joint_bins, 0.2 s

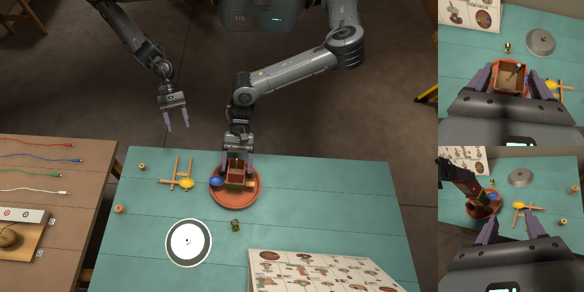R joints 62 89 -93 137 -6 -32 -97, 453 -275 199, 77 29 -57, 35 -94 0, 56. L joints 98 -1 -114 86 -63 -35 -6, 596 -52 182, 69 -2 -72, -3 -100 0, 76. Torso joints 439. Base. Camera 953 -59 995, -47 -7 -88, -9 100 -3

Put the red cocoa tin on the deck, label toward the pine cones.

128 128 128 128 128 128 128 153 128 128 128 129 127 128 129 213 128 128 128 128
